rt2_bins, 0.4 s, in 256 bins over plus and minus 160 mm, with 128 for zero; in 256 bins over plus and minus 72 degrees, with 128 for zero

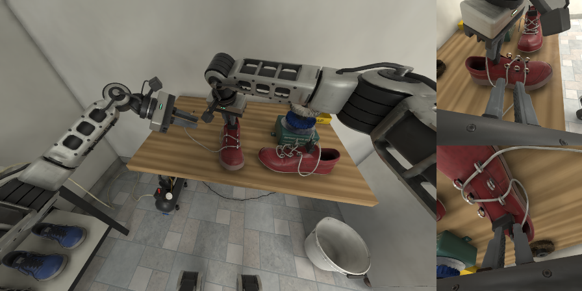R 560 -19 122, 38 -16 -91, 38 93 0, 14. L 505 101 150, 17 -87 -47, -94 0 -35, 15. Base. Camera 121 4 431, 71 3 -71, 5 -100 0

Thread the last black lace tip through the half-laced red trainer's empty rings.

0 118 132 156 129 128 125 200 128 128 128 128 128 128 221 128 128 128
